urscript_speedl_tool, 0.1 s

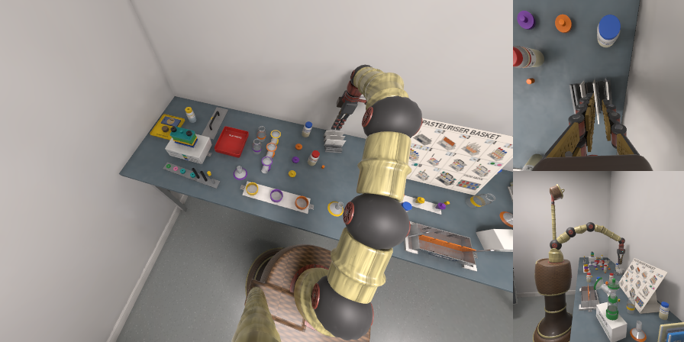R 417 759 673, 0 100 0, 16 0 99, 13. Base. Camera 895, 0 88 47, 100 0 0

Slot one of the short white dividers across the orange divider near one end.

speedl(in_tool([0.008, 0.016, 0.090, 0.00, 0.00, 0.00]), a=5)
rq_move(230)
set_base([0.000, 0.000, 0.00])
